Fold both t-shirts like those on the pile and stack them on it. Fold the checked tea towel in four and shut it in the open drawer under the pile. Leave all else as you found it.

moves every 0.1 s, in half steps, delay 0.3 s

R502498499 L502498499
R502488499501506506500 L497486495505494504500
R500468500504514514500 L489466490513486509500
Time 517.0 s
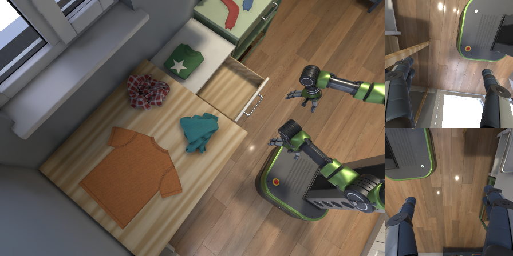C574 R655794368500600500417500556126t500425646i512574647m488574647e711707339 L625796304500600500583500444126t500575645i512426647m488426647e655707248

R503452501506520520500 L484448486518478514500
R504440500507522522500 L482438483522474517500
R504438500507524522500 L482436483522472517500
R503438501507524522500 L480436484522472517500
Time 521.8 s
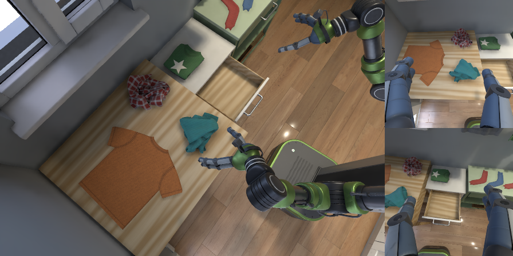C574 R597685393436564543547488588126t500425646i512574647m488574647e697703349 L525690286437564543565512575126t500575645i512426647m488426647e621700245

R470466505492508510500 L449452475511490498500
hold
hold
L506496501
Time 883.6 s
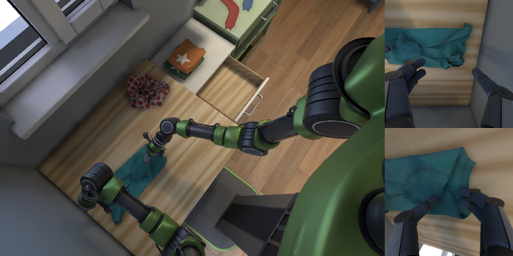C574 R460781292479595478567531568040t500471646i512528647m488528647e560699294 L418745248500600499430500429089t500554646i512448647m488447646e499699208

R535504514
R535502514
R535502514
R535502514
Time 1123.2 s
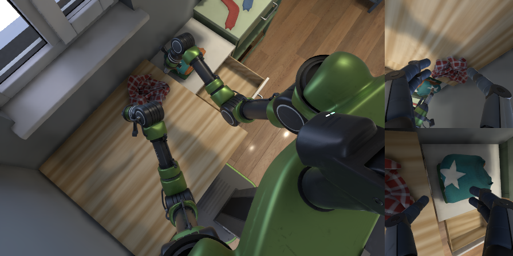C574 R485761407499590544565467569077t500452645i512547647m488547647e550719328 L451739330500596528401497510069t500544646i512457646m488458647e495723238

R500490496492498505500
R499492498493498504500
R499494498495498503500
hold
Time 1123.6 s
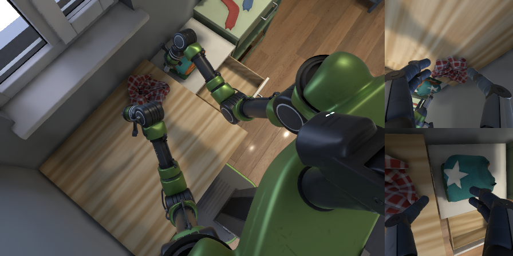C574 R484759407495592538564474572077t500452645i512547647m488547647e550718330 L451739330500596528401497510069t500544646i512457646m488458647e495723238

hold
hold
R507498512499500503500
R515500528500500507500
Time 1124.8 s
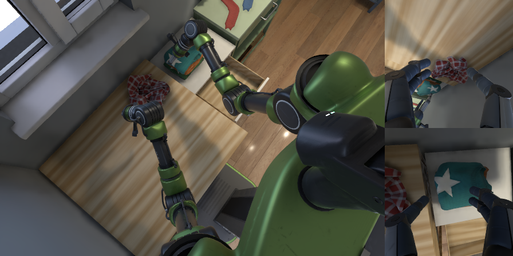C574 R489760419482593533564485575077t500452645i512547647m488547647e551716337 L451739330500596528401497510069t500544646i512457646m488458647e495723238

R510528539499496517500
R508530535500494519500
R507536531498494520500
R505542527500494519500
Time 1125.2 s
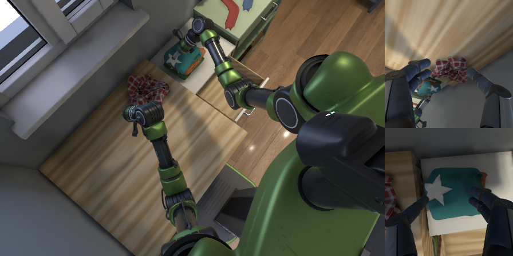C574 R491765428472590533564492577077t500452645i512547647m488547647e553714343 L451739330500596528401497510069t500544646i512457646m488458647e495723238

R504546518498494515500
R500548512499496513500
R499548503
R499548498
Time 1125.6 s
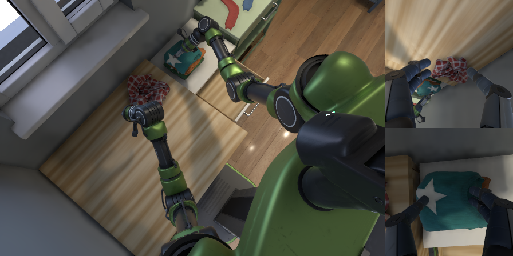C574 R492771433462587531562499579077t500452645i512547647m488547647e554710349 L451739330500596528401497510069t500544646i512457646m488458647e495723238

R499532498
hold
hold
hold
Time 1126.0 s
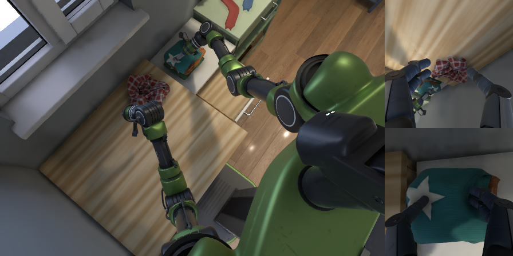C574 R492780435457585529560503580077t500452645i512547647m488546647e554707354 L451739330500596528401497510069t500544646i512457646m488458647e495723238

Rm500501500
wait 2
R501502497
R501506497
R501508497
R501508497t500499500
R501508497m500501499
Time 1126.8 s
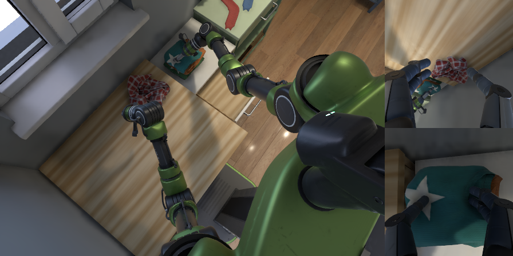C574 R492782435457585530560503580077t500452645i512547647m488547647e554706355 L451739330500596528401497510069t500544646i512457646m488458647e495723238

R501510497
R501510497
R501496497m500502500
hold
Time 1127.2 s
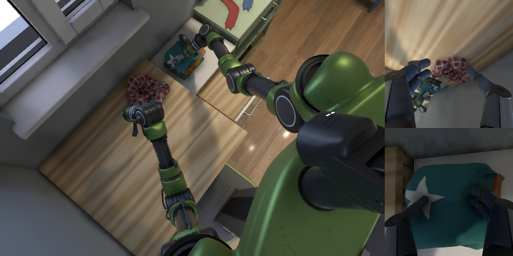C574 R492784435457585530560503580077t500452645i512547647m488547647e553705356 L451739330500596528401497510069t500544646i512457646m488458647e495723238

Rm500502501
hold
hold
hold
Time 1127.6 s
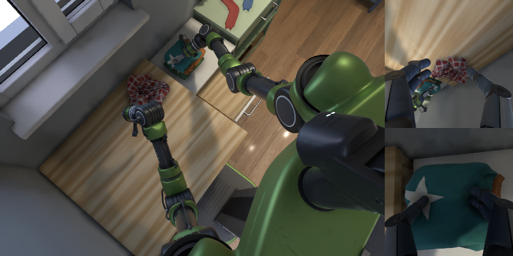C574 R492784435457585530560503580078t500452645i512547647m488547646e553705356 L451739330500596528401497510069t500544646i512457646m488458647e495723238

hold
Rm500501501
hold
Rm500500501
hold
hold
Rm500501500
hold
hold
Rm500501499
hold
hold
hold
hold
hold
hold
hold
hold
Rm500500501
hold
hold
hold
hold
hold
hold
hold
Rm500501500
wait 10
Rm500501500
Rm500501499
hold
hold
hold
hold
hold
Rm500500501
hold
hold
hold
hold
R500500496502500499500t500499501
hold
R500500496503502498500
R500498496504504495500
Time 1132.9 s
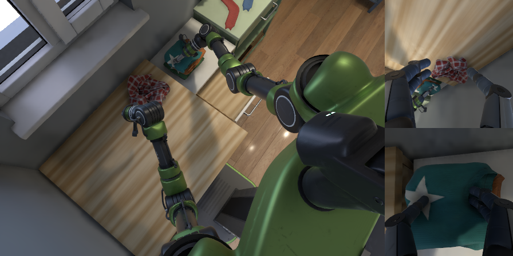C574 R492784435457585530560503580078t500452645i512547647m488547647e553705356 L451739330500596528401497510069t500544646i512457646m488458647e495723238

R500498496504504495500t500501499i500498500m500498500
R501498494504504495500t500505499i500495500m500495500
R502500496506504494500t500510499i500492500m500492500
R504500495506504494500i500492500m500492500
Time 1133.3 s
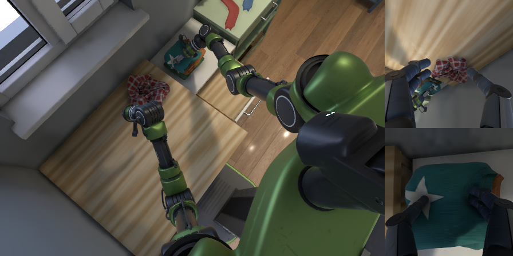C574 R492784435459585532561500579078t500451646i512547647m488547647e553706354 L451739330500596528401497510069t500544646i512457646m488458647e495723238

R504498495504504495500m500493500
R505500492504502495500t500504500i500495500m500494500
R505498492m500495500
R507498493
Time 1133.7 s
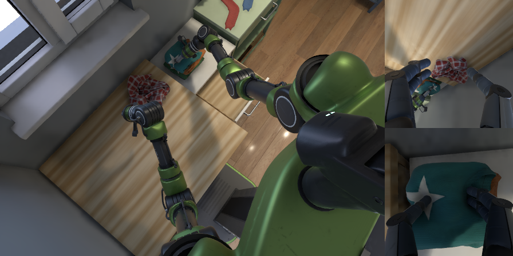C574 R492784434462586535563496578066t500458645i512541647m488542647e553708351 L451739330500596528401497510069t500544646i512457646m488458647e495723238

R511498491m500496500
R512500490
R512500490i500499500
R511498491
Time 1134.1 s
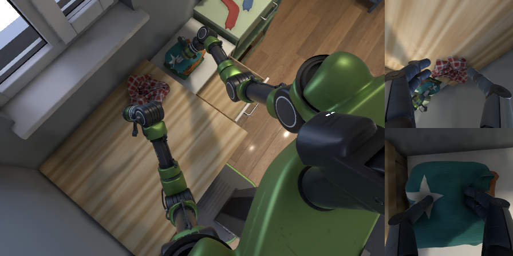C574 R493784434464586537563493577059t500461645i512537647m488538647e554710349 L451739330500596528401497510069t500544646i512457646m488458647e495723238

hold
hold
Ri500499500
hold
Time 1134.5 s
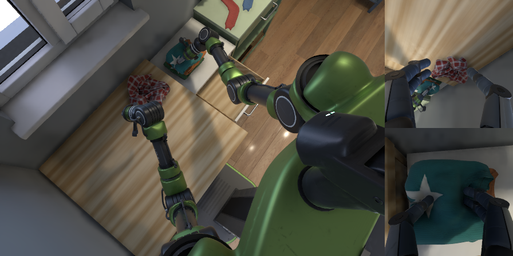C574 R495784433464586537563493577057t500462645i512536647m488536647e555712347 L451739330500596528401497510069t500544646i512457646m488458647e495723238

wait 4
R502480496500502500500
R502462496
R503448493497502499500
R501444494
R499444491499502494500
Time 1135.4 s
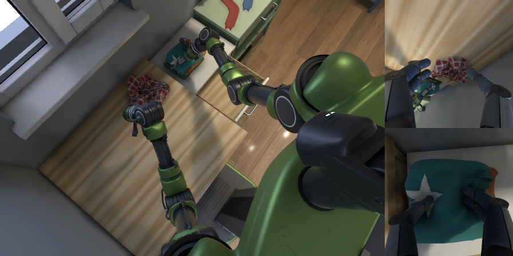C574 R495784432465586537563493577056t500462645i512535647m488535647e556712346 L451739330500596528401497510069t500544646i512457646m488458647e495723238

R497448488499502491500t500493500i500508500m500508500
R493448481499502487500t500490500i500512500m500512500
R490448476499502487500
R487448468498502485500
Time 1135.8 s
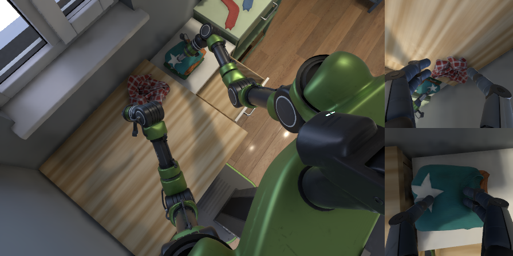C574 R496775431466587536564494576056t500462645i512535647m488535647e556714344 L451739330500596528401497510069t500544646i512457646m488458647e495723238

R484452463498504485500
R480456456498504485500
R476460451499504487500
R474464448499502487500
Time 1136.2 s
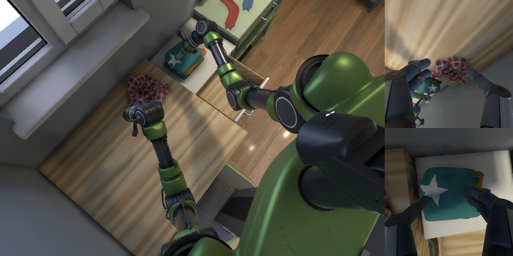C574 R495766428474590536565489576076t500453645i512546647m488546647e555715341 L451739330500596528401497510069t500544646i512457646m488458647e495723238

R472468444499502487500
R472476444499502487500
R472482444499502487500
R473488446498502489500
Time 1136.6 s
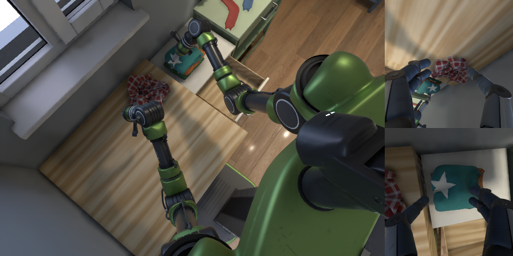C574 R491759420482592535565484574077t500452645i512547647m488546647e552716338 L451739330500596528401497510069t500544646i512457646m488458647e495723238

R476490451499502491500
R484494467
hold
R499498494
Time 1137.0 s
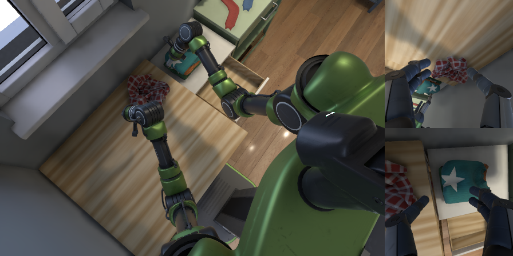C574 R486756411490593534565480574077t500452645i512547647m488546647e550717334 L451739330500596528401497510069t500544646i512457646m488458647e495723238

hold
hold
L502506511498502501500t500492500i500509500m500508500
L504512526496504500500t500488500i500512500m500512500
L507518538494504501500t500488500i500512500m500512500
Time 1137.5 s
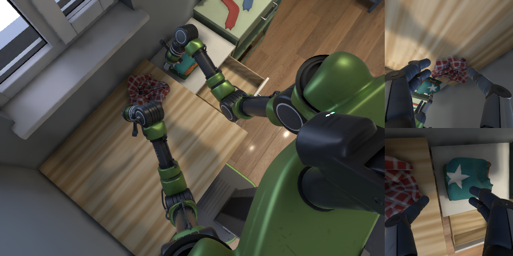C574 R484755407493594534565478573077t500452645i512547647m488546647e549718332 L451739330500596528401497510069t500544646i512457646m488458647e495723238

L509522544494506501500t500488500i500512500m500512500
L508528547492506503500t500497500i500502500m500502500
L508532547492506503500t500489497i500509498m500509498
L506536548492506503500t500495500i500505500m500506500
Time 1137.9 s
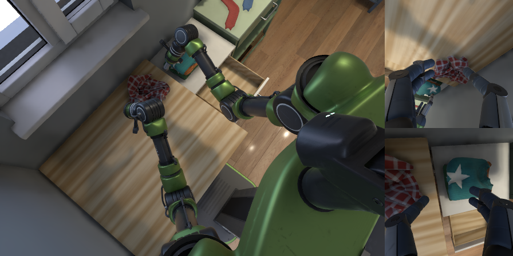C574 R484755407492594534565479573077t500452645i512547647m488546647e549718332 L452740332500597526401497512054t500536646i512465647m488465647e495722242

L507538545491508501500i500504500m500505500
L504540545491508501500t500498500i500502500m500502500
L504544540491508501500t500487496i500510498m500510497
L502546537492508503500t500501500i500501500m500501500
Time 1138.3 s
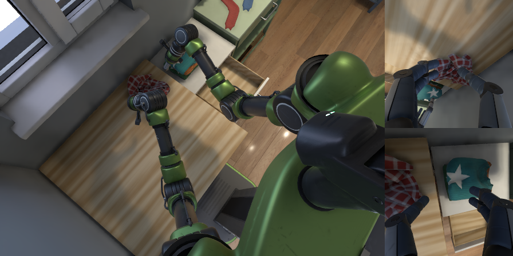C574 R484755407492594534565479573077t500452645i512547647m488546647e549718332 L453746341500598521401496515035t500526645i512474646m488473646e494719248

L502548534490508504500t500503501
L501548528490508504500
L499548524490506504500t500503501
L497550521492504505500
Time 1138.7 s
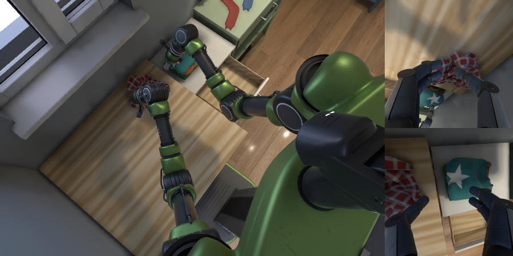C574 R484755407492594534565479573077t500452645i512547647m488546647e549718332 L454754350500599515402497521019t500517643i512481645m488481645e493716255

L497552518492504505500m500499500
L498550515494504506500
L497548511494502506500
L498544508494502506500
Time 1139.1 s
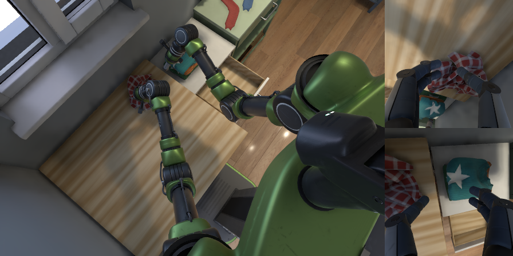C574 R484755407492594534565479573077t500452645i512547647m488546647e549718332 L454763355498600508403496525029t500524645i512477646m488478646e493712261

L499540506493502504500
L499526503
hold
hold
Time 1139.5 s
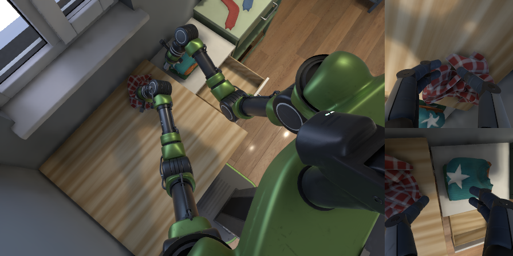C574 R484755407492594534565479573077t500452645i512547647m488546647e549718332 L453772357494600504404494527029t500524645i512477646m488477646e493709266

hold
L499500494500504500500
L497500492500508500500
L495504492501512502500
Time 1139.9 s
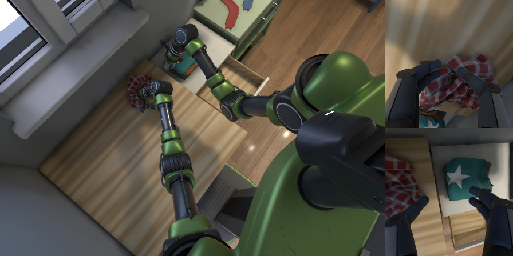C574 R484755407492594534565479573077t500452645i512547647m488546647e549718332 L453776358493600502404493528030t500524645i512477646m488477646e492707268

L495508492501516502500
L496512493501518502500
L497516492502518499500
L499518494502514499500
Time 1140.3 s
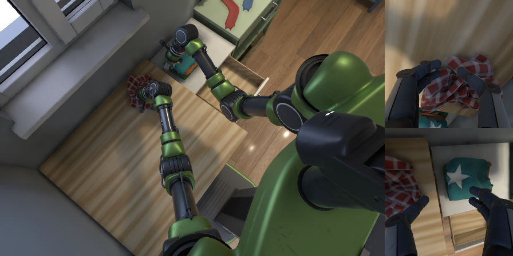C574 R484755407492594534565479573077t500452645i512547647m488546647e549718332 L452777357493600502406493532030t500524645i512477646m488477646e492708267

L499522494502512499500
L499524494500508500500
L500524496
L501516497
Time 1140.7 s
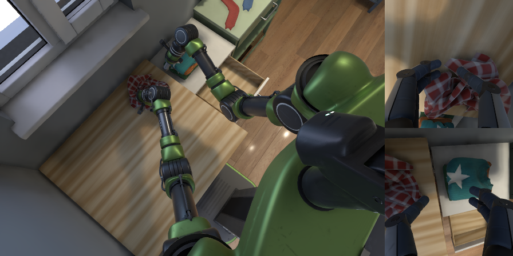C574 R484755407492594534565479573077t500452645i512547647m488546647e549718332 L452779357494600503409493541030t500524645i512477646m488477646e492710264

L501508497
hold
hold
hold
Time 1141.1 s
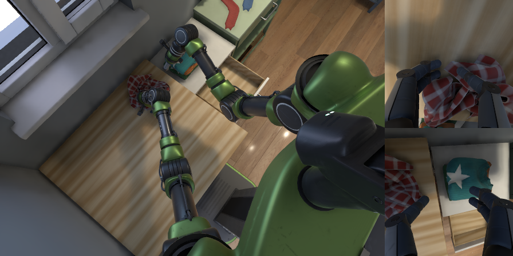C574 R484755407492594534565479573077t500452645i512547647m488546647e549718332 L452784356494600503411493544030t500524645i512477646m488477646e492710264

hold
L501500497
L499502498
L499506498
L499506498
L501506497
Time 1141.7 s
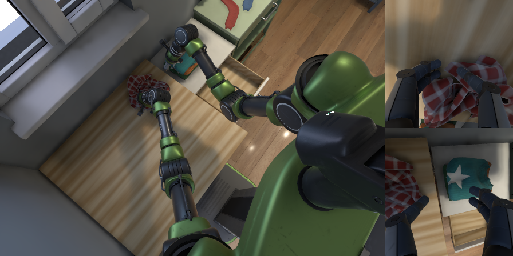C574 R484755407492594534565479573077t500452645i512547647m488546647e549718332 L452784356494600503411493544030t500524645i512477646m488477646e492710264

L501506497
hold
Li500499501
L501504497
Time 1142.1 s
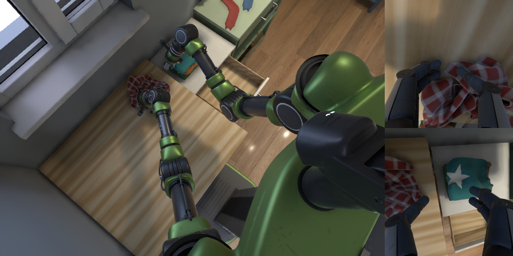C574 R484755407492594534565479573077t500452645i512547647m488546647e549718332 L452785356494600504411493544029t500524645i512477646m488477646e492710265

Lm500499501
hold
L501502497
Lm500499501
hold
Li500498501m500499501
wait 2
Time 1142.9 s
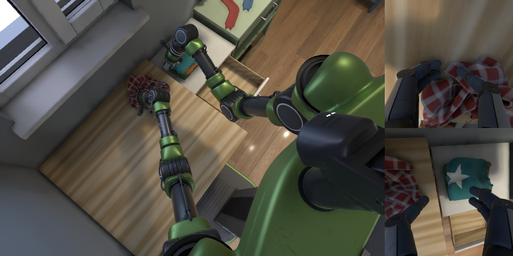C574 R484755407492594534565479573077t500452645i512547647m488546647e549718332 L451785356494600503411493544030t500524645i512477646m488477647e491709265

Li500498501m500499501
hold
L501504497t500498500i500501500m500501500
L499504498t500493498i500505499m500505499
Lt500487496i500510497m500511497
L497502499t500479491i500517494m500517494
L494500499t500483493m500515495
Lt500485493i500513495m500513495
L497498499t500490496i500511497m500511497
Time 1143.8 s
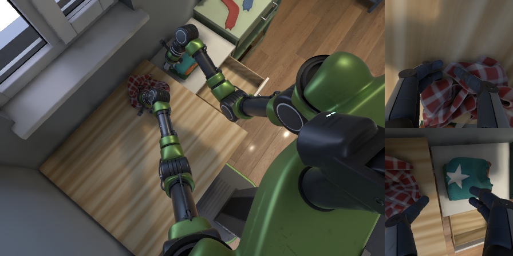C574 R484755407492594534565479573077t500452645i512547647m488546647e549718332 L451785356494600503411493544015t500516643i512483645m488483645e491709265

L497500499m500508498
L496502500t500492497i500508498m500508498
Lt500491496i500509497m500509497
L501498497t500509508i500495505m500496505
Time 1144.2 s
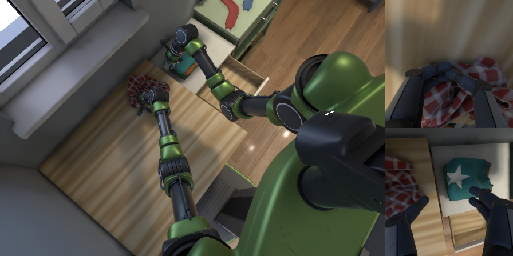C574 R484755407492594534565479573077t500452645i512547647m488546647e549718332 L451786357494600503411493544000t500502637i512495641m488495641e491709266

Li500496505
Lt500507506i500497504m500498504
Lt500500502i500501502m500501502
Lt500496500i500502501m500503501
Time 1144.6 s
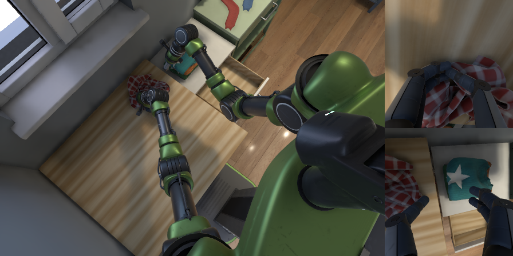C574 R484755407492594534565479573077t500452645i512547647m488546647e549718332 L450786357494600504411493544000t500504641i512495644m488495644e491708266

L502502496t500496500i500503501m500503501
L501498497498500497500t500495500i500504500m500504500
L501492497497500495500t500505500i500493500m500492500
L499488498496500493500t500515499i500483499m500481499
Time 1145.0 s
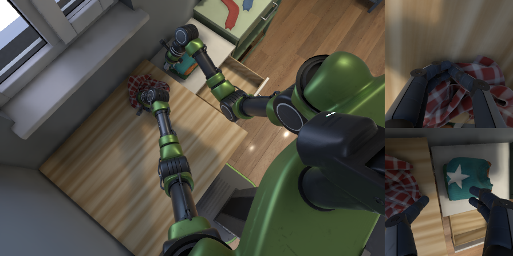C574 R484755407492594534565479573077t500452645i512547647m488546647e549718332 L450785357494600504411493544000t500507645i512496646m488497646e491709266

L499486498496500493500t500521499i500483499m500481499
L499482498496500493500t500516499i500482500m500482500
L498482497497500495500t500508500i500489501m500490501
L497480499i500494501
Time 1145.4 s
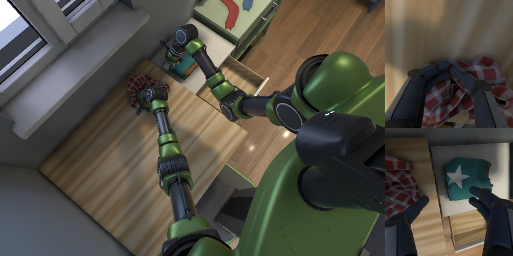C574 R484755407492594534565479573077t500452645i512547647m488546647e549718332 L450784357497600502410496544009t500514646i512488646m488488646e490708267

L496482498499500498500
L497480499
L499482498
L499486498
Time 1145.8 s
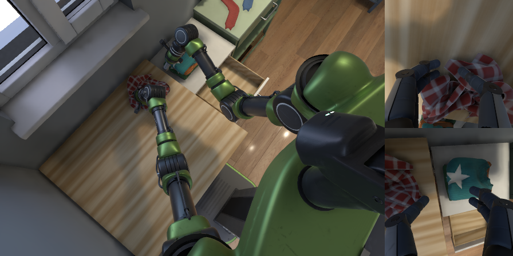C574 R484755407492594534565479573077t500452645i512547647m488546647e549718332 L450781357499600500410500544034t500526645i512475647m488475647e489707268

hold
hold
hold
hold
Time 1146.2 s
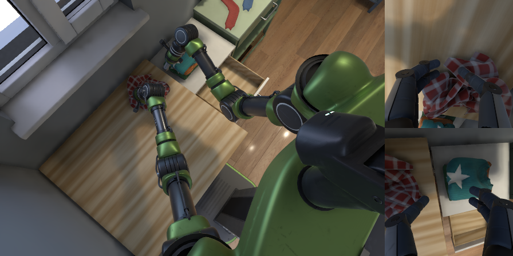C574 R484755407492594534565479573077t500452645i512547647m488546647e549718332 L450779357500600500410500544034t500526645i512475647m488475647e489707267

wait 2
L494498499
L488498500
L479500501503500501500
L479502501
L479502501
L482502502502500503500
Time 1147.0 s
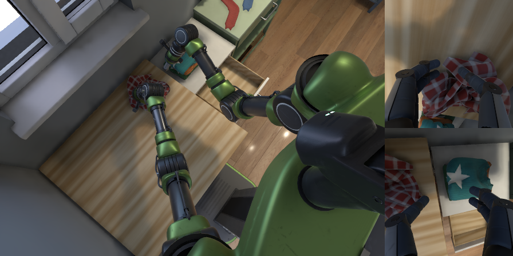C574 R484755407492594534565479573077t500452645i512547647m488546647e549718332 L449779358500600500410500544034t500526645i512475647m488475647e489707268

L487504499
L493506500
L497508499
L499514498
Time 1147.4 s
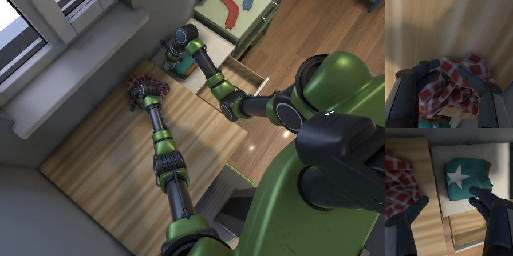C574 R484755407492594534565479573077t500452645i512547647m488546647e549718332 L445779358499600501410499544034t500526645i512475647m488475647e487706269

L500518496
L502518496
L502512496
hold
